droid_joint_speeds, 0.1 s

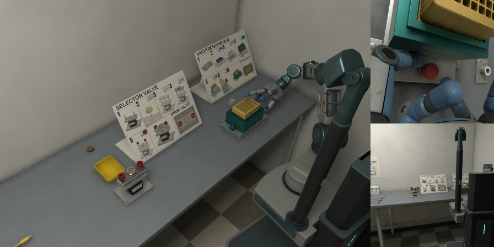R joints 79 -44 33 96 -59 43 33, 513 -176 49, 24 60 -77, 93 -37 0, 38, tips 0 -27 158, 126 0 136, 0 30 158, 23 0 98. Torso joints 518. Base. Camera -357 909 1131, 61 -43 -67, -57 -82 1

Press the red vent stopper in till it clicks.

[0.00, 0.00, 0.00, 0.00, 0.00, 0.00, 0.00, 0.77, 0.000, 0.000, 0.000, 0.000, 0.000, 0.000, 0.000, 0.000, 0.000, 0.000, 0.000, 0.000, 0.000, 0.000, 0.000, 0.00]
